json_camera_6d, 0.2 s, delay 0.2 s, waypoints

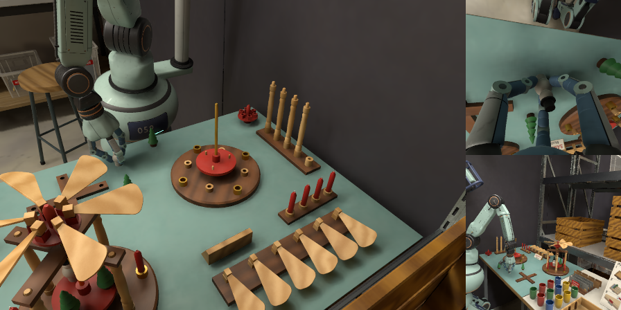R -336 4 946, 18 74 64, 97 -26 3, 23, tips 0 -19 146, 17 10 146, -18 10 146. Base. Camera 1432, 4 -78 -62
{"arm": {"position": [-0.336, 0.004, 0.946], "rotation": [-0.185, -0.615, 0.766, 0.966, -0.259, 0.026], "gripper": 0.023, "thumb": [0.000, -0.019, 0.146], "index": [0.017, 0.010, 0.146], "middle": [-0.018, 0.010, 0.146]}, "base": [0.000, 0.000, 0.000]}

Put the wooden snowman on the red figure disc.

{"arm": {"position": [-0.330, -0.007, 0.937], "rotation": [-0.185, -0.616, 0.766, 0.966, -0.259, 0.026], "gripper": 0.008, "thumb": [0.000, -0.006, 0.140], "index": [0.002, 0.001, 0.138], "middle": [-0.004, 0.002, 0.139]}, "base": [-0.001, 0.000, 0.000]}
